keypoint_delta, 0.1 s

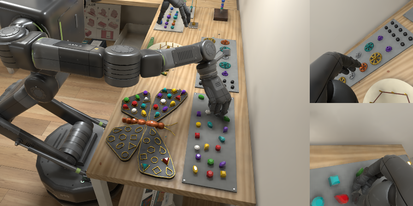R 224 664 651, 0 100 0, 53 0 -85, 4, tips 15 37 125, 24 56 126, 7 57 126, -10 40 66, -21 39 59. L 75 506 1014, 0 100 0, -98 0 20, 96, tips 15 12 123, 21 -106 124, 4 -106 125, -13 -107 122, -28 -104 102. Base. Camera 1467, 0 69 72, 100 0 0

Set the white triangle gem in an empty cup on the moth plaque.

R499483500502501495498501503t501509498i499499499m499495498r500500497l500500497 L500500500 B500500500
